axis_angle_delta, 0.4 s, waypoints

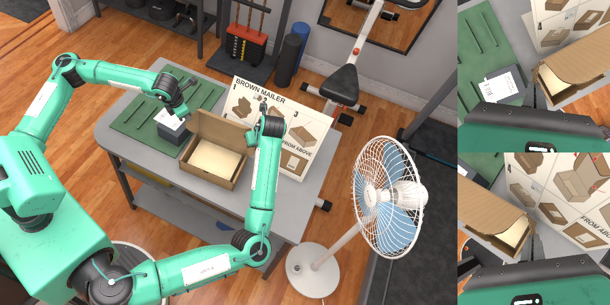R 739 -177 197, 18 31 -93, 86 -51 0, 2. L 647 87 196, 33 -11 -94, -34 -94 -1, 2. Base. Camera 107 -532 1192, 45 33 -83, 68 -73 7

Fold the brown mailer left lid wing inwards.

right position: -1.1 0.8 0.0; rotation: 0.01 0.02 -1.00 17.8; gripper: 0.0
left position: -0.3 -1.4 -0.1; rotation: 0.00 0.00 1.00 18.1; gripper: 0.0
base: 0.0 0.0 0.0
